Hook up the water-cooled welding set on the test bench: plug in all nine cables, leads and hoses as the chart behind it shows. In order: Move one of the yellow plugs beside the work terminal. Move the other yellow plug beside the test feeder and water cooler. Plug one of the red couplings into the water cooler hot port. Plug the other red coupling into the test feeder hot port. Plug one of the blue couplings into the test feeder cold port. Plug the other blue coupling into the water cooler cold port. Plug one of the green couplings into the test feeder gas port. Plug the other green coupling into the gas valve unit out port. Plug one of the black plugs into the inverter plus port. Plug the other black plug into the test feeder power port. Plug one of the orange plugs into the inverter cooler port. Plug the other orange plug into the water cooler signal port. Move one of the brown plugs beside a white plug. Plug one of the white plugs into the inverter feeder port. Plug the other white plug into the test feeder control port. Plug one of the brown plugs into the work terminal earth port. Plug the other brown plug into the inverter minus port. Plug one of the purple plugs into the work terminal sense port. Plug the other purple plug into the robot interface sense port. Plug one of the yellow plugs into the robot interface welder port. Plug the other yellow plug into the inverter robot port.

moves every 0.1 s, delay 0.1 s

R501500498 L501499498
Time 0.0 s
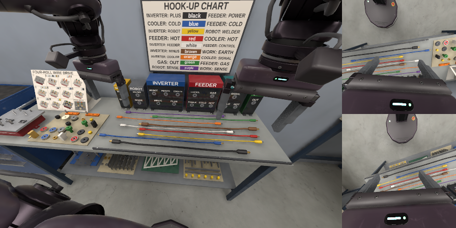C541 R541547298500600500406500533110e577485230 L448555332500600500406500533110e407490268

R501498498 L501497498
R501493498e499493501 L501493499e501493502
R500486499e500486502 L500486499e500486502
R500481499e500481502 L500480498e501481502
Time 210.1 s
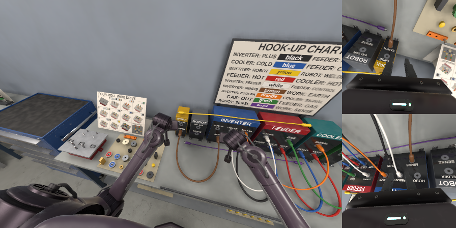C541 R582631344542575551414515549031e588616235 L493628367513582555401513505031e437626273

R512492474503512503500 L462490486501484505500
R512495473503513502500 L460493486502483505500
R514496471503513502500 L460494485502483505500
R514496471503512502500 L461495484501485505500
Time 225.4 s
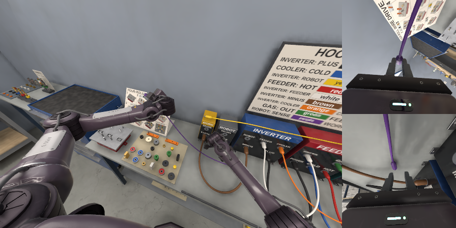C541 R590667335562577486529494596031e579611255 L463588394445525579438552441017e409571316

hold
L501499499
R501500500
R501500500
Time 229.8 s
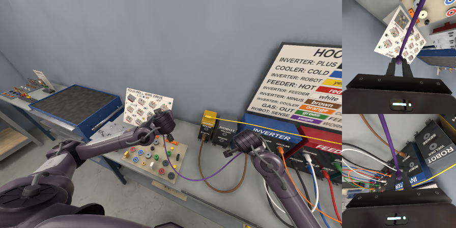C541 R593620326557574536461487591017e594613231 L483604365482558579406515468017e406593304

R493489501499486501500 L544523481492512502500
R492495508500486502500 L547519487494514501500
R490501514501487503500 L549517491496515500500
R488505521501488504500 L551514493498515500500
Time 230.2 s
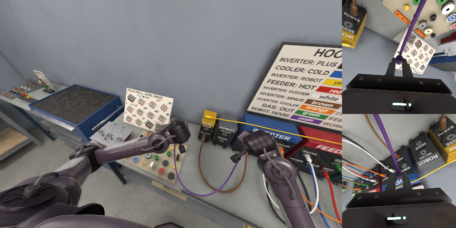C541 R590616328546576547442486580017e586619227 L503614358495566575401508486017e418601305

R487508525500488504500 L551512495498515500500
R487510528501488504500 L551511497497514499500
R486512529501488503500 L551512496497514499500
R487516527501488503500 L549514498498515499500
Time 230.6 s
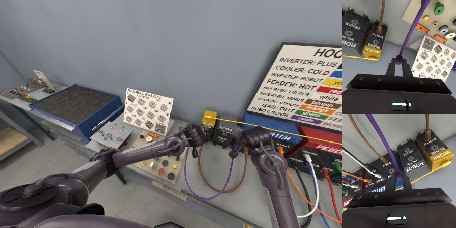C541 R585620341532578554429482568017e575623232 L526620355511569571401508508017e433608304

R489521523501488503500 L545518501498515499500
R491532518502489501500 L534522506497511498500
R494542513503491499500 L522525510497508496500
R498548509503493499500 L514527513498507495500
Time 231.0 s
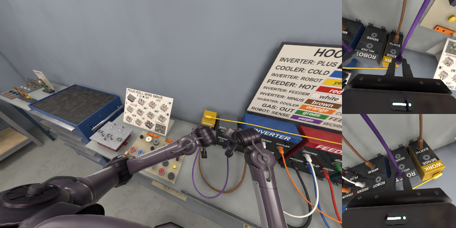C541 R581633351520577560418479554017e568624235 L544629357525572565404510526017e446613298

R499549506503494499500e518498488 L511528515498506496500
R499550505503493498500e518497490 L510529515498506496500
R500549505503493498500 L510529515498506496500
R500542504503495499500 L508525513498505496500
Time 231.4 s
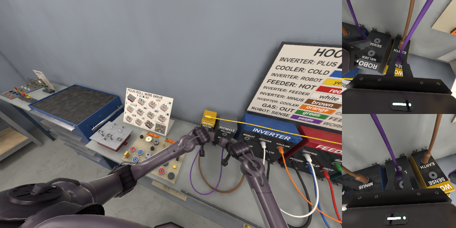C541 R580657355514574566412479542017e575623228 L551644365537572558408518536017e451618291

R499533503502496499500 L506519510498504497500
R499518500 L502510505
L499502501
R499500498
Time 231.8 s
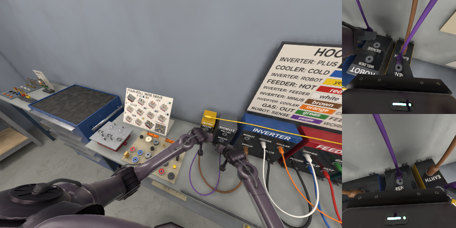C541 R580667356512572568410479539017e576623227 L553649367541572555410521539018e453618290

hold
hold
hold
R498499500 L498499501
L497499501
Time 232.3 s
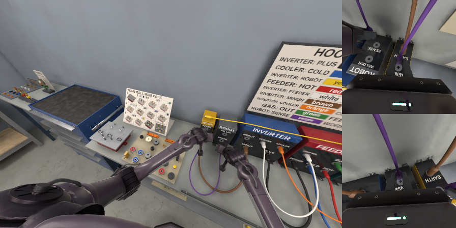C541 R580667356512572568410479539017e576623228 L553649367541572555410521539018e453618290

R498499500
hold
hold
L499499500
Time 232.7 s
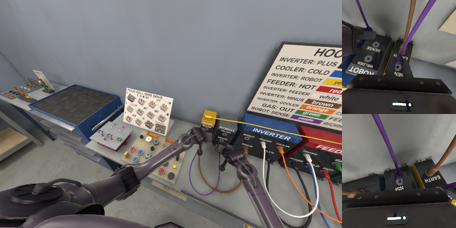C541 R580667356512572568410479539017e576623228 L553649368541572555410521539018e453618290

hold
hold
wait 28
R503497507 L502496507500498500500
R507496515 L505494514499497500500
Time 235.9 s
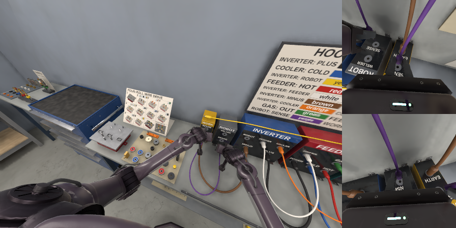C541 R580667356512572568410479539017e576623228 L553649368541572555410521539018e453618290

R507498516 L506495515499498500500
R504499513 L505498512
R503498509 L503499509
R502498506 L502498506
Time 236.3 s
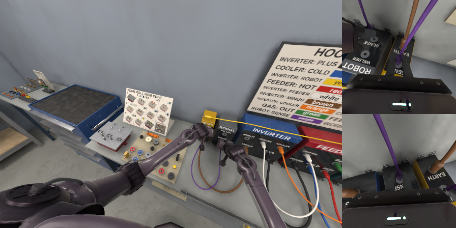C541 R583667363512573568410479539017e575622234 L555648374539573556409521536018e458615293

R502498506 L501498506
R503499507 L502499506
R503499509 L503499509
R504499510 L504498510
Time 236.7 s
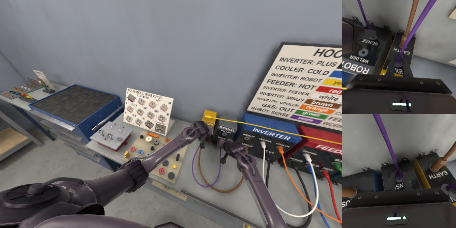C541 R585666367512573567410479539017e576620240 L557648378539573556409521536018e462613296

R505499512 L504499511
R506499514 L505499513
hold
L503498509
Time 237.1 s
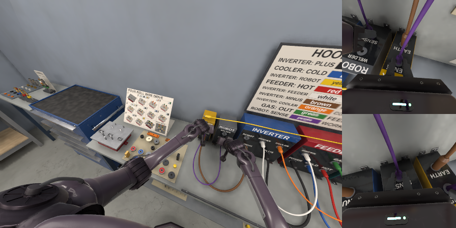C540 R586666369512574567410479539017e576620244 L559648381539574555409520536018e465612298

hold
hold
R503499508 L503498507
R503499506 L502498505
R502499504 L501498503
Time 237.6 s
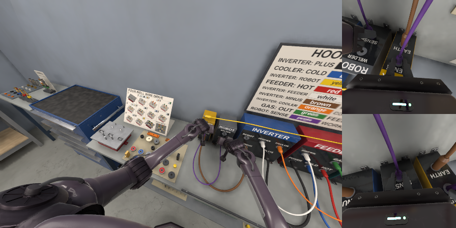C540 R586666369512574566410479539017e576620244 L559648381539574555409520537018e465612298

R501499503 L500498501
R501499503
hold
R501499503
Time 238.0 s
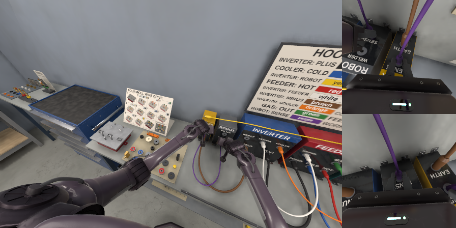C541 R585666368512573567410479539017e576620241 L558648380539574555409521536018e463612296

hold
L500498501
R500499501 L499498500
R500499500501500500514 L499498500501499499513
hold
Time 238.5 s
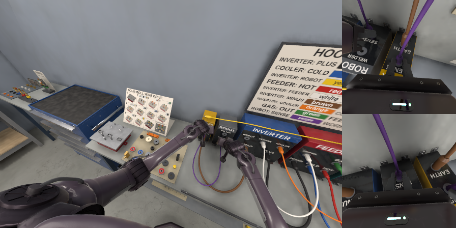C541 R585666367512573567410479539017e575620240 L558648379539574555409521536018e463613296

hold
hold
R499499499 L499499499
L498500498501500500500
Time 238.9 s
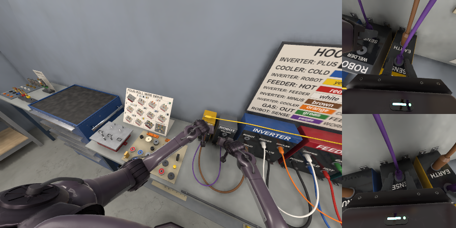C541 R585666367512573568410479539031e575620239 L558648379539573556409521536031e462613295

R498497497 L498497497
R496488490 L496488490500501500500
R493477482 L493479482499502500500
R490467475 L489470475500502500500
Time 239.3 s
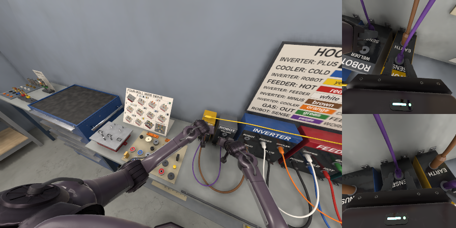C541 R584663364512573568410479539031e575621237 L557644376540573556409521537031e461614294

R488461471500500499500 L484465471
R491457471500505499500e502503484 L475468475499497500500
R496456472499510499500e504500489 L465474481497492501500
R503457472499513498500 L456480486495488502500
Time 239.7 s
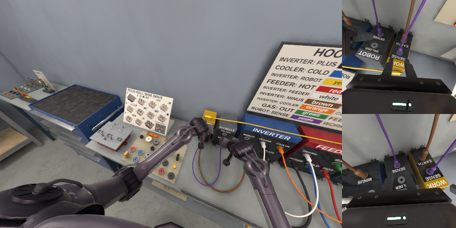C541 R580645353516572567412480543031e576623228 L548631366538574556409521535031e455618290

R510460472498515497500 L450485490494485503500
R517468471497516497500 L447489494497484503500
R524474470497516498500 L445491498500483503500
R530480469497516498500 L444493500501482503500
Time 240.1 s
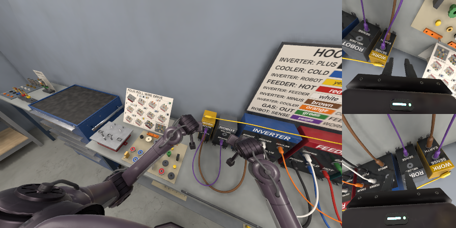C541 R586630340533573559424484563031e581622224 L526624362523578559403519513031e446621286

R534485468496516497500 L443494501501482503500
R536486468496516497500 L443495502501483504500
R536486468496515497500 L444496502502483504500
R531488472496513497500 L451497501502485503500e472492501
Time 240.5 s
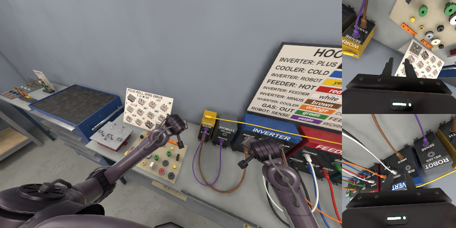C541 R601623326549575546440490579031e588619220 L502622363503577564402514487031e430619288

R524491478497511498500 L461497501501488502500
R514495487499507499500 L478497501501493501500
R505498495 L493499500
hold
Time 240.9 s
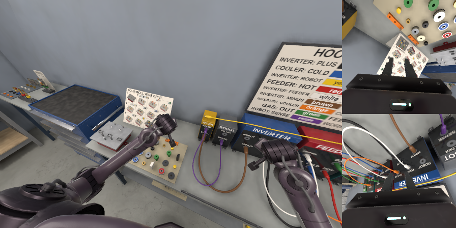C541 R610620318555575536451494587031e592617217 L488621364492576565404513474031e420616288

hold
L499499499
hold
L499499498
hold
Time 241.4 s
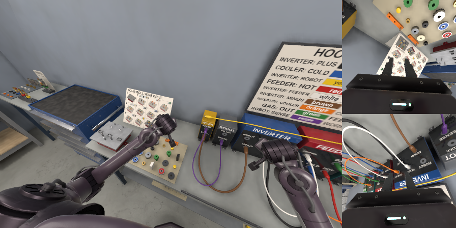C541 R610620318556575536451494587031e592616217 L488621364492576565404513474031e420616288

hold
hold
B500497500
B501490498
L501499498 B502479496
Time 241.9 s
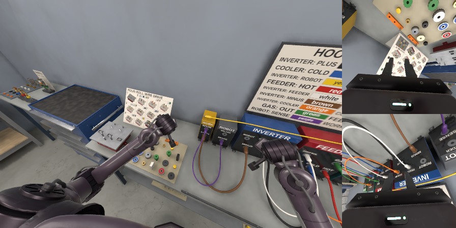C541 R610619318556575536451495587031e592616216 L488621364492576565404513474031e420616288

R504501498500500500500 B503468494
B504459493
R505501497 B505451492
B506446491
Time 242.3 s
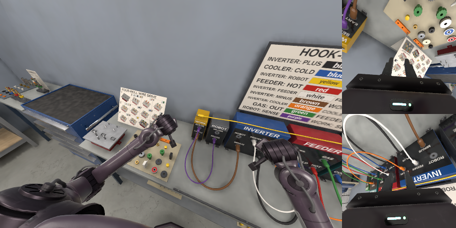C541 R611620318556575536451495587031e596616215 L489621363492576565404513474031e424615288

B506444490
B505444490
B505445490
B505449490
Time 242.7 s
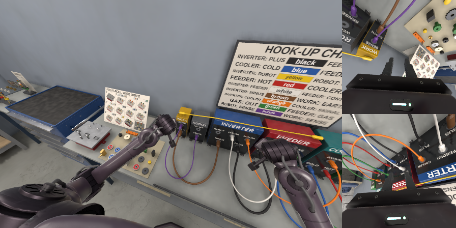C541 R610620318556575536451495587031e592616216 L488621364492576565404513474031e419615288

B505455492
B504463494
B503472495
B501482496
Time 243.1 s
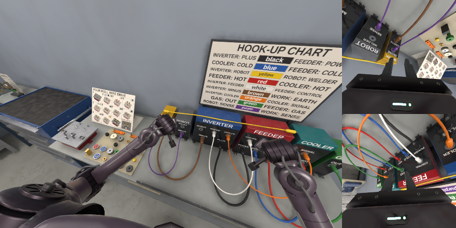C541 R609620318556575536451494587031e590616217 L488621364492575565404512474031e418615288

hold
hold
hold
hold
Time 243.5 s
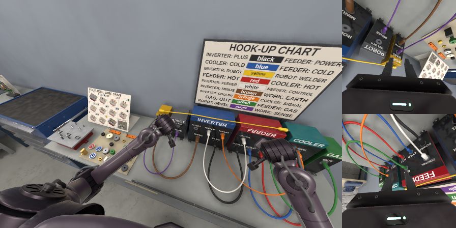C541 R609619318556575536451495587031e591616217 L487621364492576565404513474031e418616288

hold
hold
hold
hold
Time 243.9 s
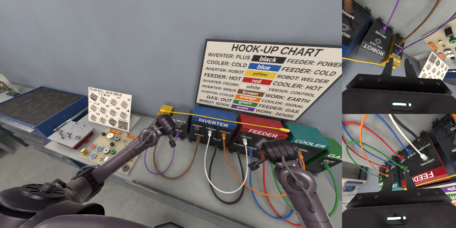C541 R610620318556575536451495587031e592616216 L488621364492576565404513474031e420615288

hold
hold
R507490504501504500500 L498490505502496499500
R517480508503508500500 L498479512503492497500
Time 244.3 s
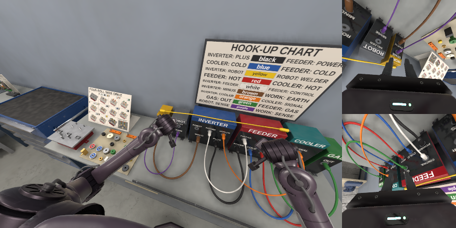C541 R610619318556575536451495587031e592616216 L488621364492576565404513474031e420615288

R524474513503511499500 L498471518504490496500
R527470516504513499500 L497469522505488496500
R529470517504514499500 L496473526505486496500
R528473518503513500500 L495480528503485496500
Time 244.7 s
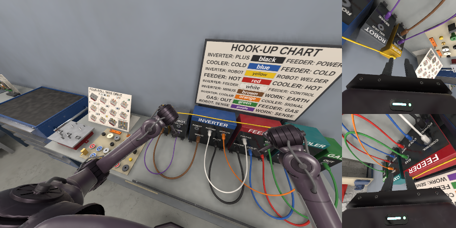C541 R620609324562572530465491593031e596612228 L487610371486572568410519460031e423611297

R527476519503513500500 L495489530501485497500
R527480520502513500500 L494495533500484497500
R527483521502512500500 L494499534500484497500
R525486522502512500500 L496502533500485497500
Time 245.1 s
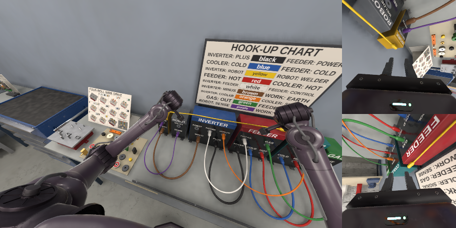C541 R635598334567572518488487598031e602600245 L485604388471572563426525438031e432602309

R520493522502512501500 L499507529498485497500
R514502523502511501500 L502511524497485497500
R510511523501511501500 L506516520496485498500
R506517522501511501500 L508519516495486498500
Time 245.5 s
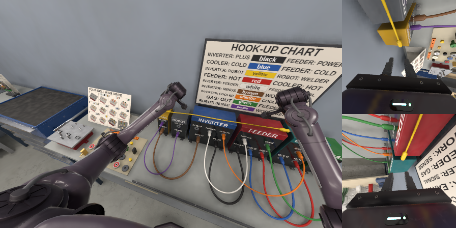C541 R643596343569572508504485599031e602592254 L485607399462575554442525423031e440596314

R503517519501510501500 L509518512495488498500
R501514514501507501500 L507514508496491498500
R499507506500503500500 L503507503498496498500
R498501500 L500501499500499499500
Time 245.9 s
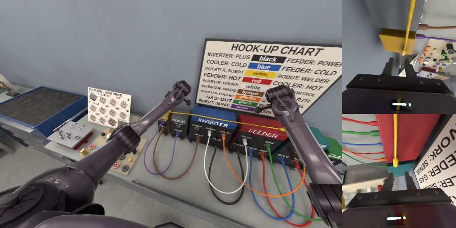C541 R645603351568574498520485597031e597585264 L489615405454580539458520411031e453589317

R498498498501500500500
hold
R500501498500501500495 L497501499499500499495
R505510495499506500500 L488509499494502497500
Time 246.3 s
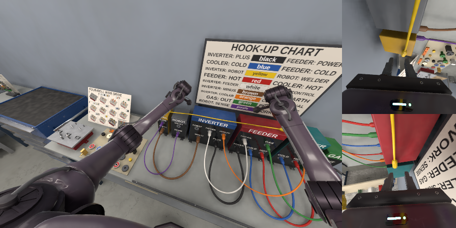C541 R645604352568573497521484597031e597584265 L490616406454580539459520411031e455589318

R510518492499510501500 L480516499491504495500
R509520493 L482520501494502496500
R505519495500502500500 L489520501
R502515496 L495515499500500500500
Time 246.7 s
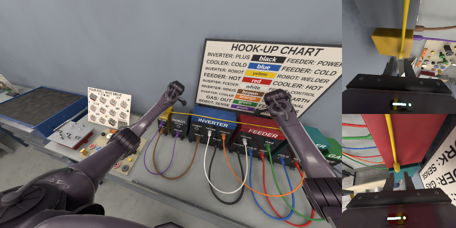C541 R650612350567574490530486594026e596584266 L483623406460586532457514411026e453593315

R500510498 L498510499
R500505498
R499501498
L499499498
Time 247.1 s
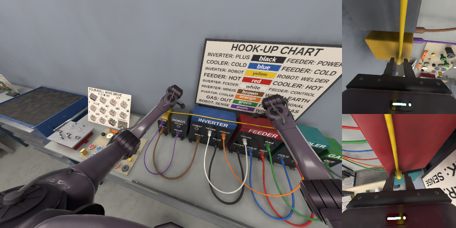C541 R650616350567574489531486594026e595585266 L482627407460586532457514411026e452594315

R498498498500500500474 L499499498500500500474
hold
hold
hold
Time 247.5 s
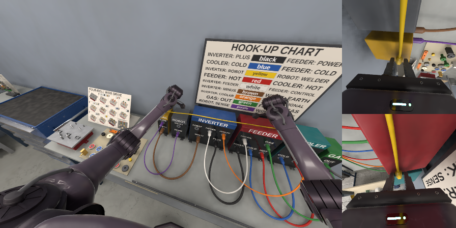C541 R650616349567574489531486594026e595585266 L483627407460586532457513411023e453594315

hold
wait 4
R499499498
R499499497
hold
